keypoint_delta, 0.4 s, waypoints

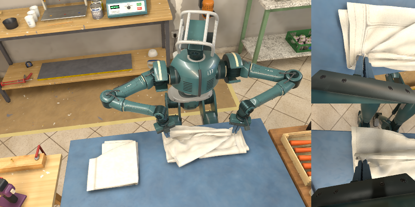R -8 1239 943, 15 99 2, 93 -15 34, 2. L 388 1244 959, -16 99 1, -98 -16 14, 4. Base. Camera 1289, -4 72 70, 100 6 0

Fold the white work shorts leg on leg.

R500503499504499504496501499 L501503499504500499495499503 B500500500
